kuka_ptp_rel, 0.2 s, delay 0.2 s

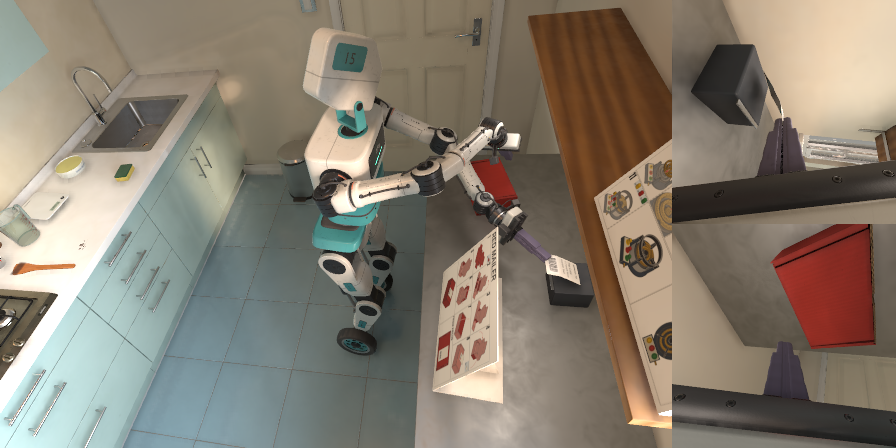R joints 104 -6 -101 59 106 -52 -16, 574 198 200, 29 49 -82, -95 23 -20, 0. L joints 69 -3 -89 55 -17 -19 12, 702 -198 142, 76 -63 -17, 24 3 97, 0. Torso joints 388. Base. Camera 495 -1097 1279, -31 60 -73, 94 29 -17

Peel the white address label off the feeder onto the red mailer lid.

R: PTP_REL {A1 -0.08, A2 0.04, A3 0.00, A4 -0.01, A5 -0.01, A6 0.05, A7 -0.05}
L: PTP_REL {A1 -2.57, A2 5.81, A3 -0.17, A4 13.87, A5 -1.92, A6 -13.42, A7 -2.57}
L: GRIP(0.0)
